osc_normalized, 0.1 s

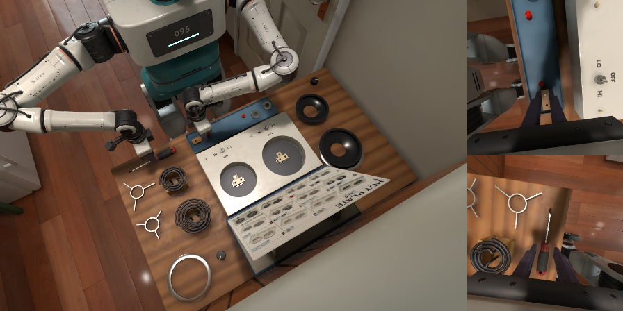R 283 -263 838, 0 0 -100, -100 0 0, 44. L 289 -51 815, 0 0 -100, 100 1 0, 19. Base. Camera 789 -158 1809, -34 16 -93, 47 88 -1

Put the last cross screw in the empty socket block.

[0.000, 0.000, 0.000, 0.000, 0.000, 0.000, 0.31, 0.001, -0.001, -0.007, 0.000, 0.000, -0.007, 0.71, 0.000, 0.000, 0.000]
